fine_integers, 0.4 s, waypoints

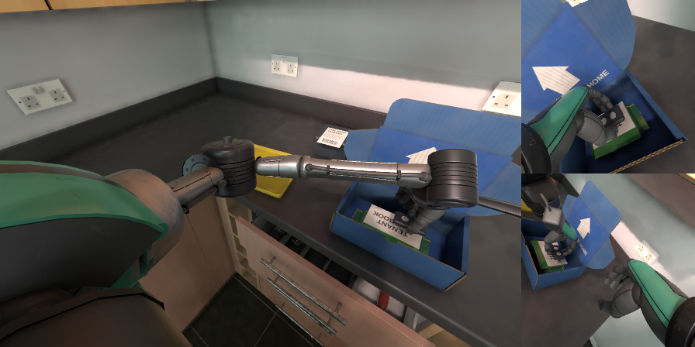R 506 -231 177, 20 16 -97, 78 57 25, 30, tips 15 25 124, 21 69 125, 4 70 126, -13 70 121, -28 72 110. L 514 -22 67, -1 1 -100, -100 0 1, 35, tips 16 -24 123, 23 -74 125, 6 -74 124, -10 -41 62, -21 -40 56. Base. Head 38 37. Camera 98 54 457, 58 50 -65, 62 -78 -4
50584,-23060,17682,13659,26842,3525,2967,1492,2459,12430,2128,6888,12538,419,6963,12561,-1259,6971,12133,-2763,7199,10955,51417,-2232,6681,-22208,22204,153,3476,1562,-2414,12338,2314,-7402,12511,642,-7378,12434,-973,-4056,6182,-2086,-3954,5583,0,0,0,6718,6496

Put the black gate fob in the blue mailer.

50550,-23060,17704,13656,26837,3526,2971,1508,2465,12430,2132,6884,12474,416,6956,12564,-1257,6976,12129,-2760,7196,10957,51462,-2244,12066,-22203,22206,154,4399,1534,-1767,12393,2352,-7622,12489,645,-7656,12512,-969,-3976,6574,-2117,-3892,5905,-7,-10,-2,6709,6498
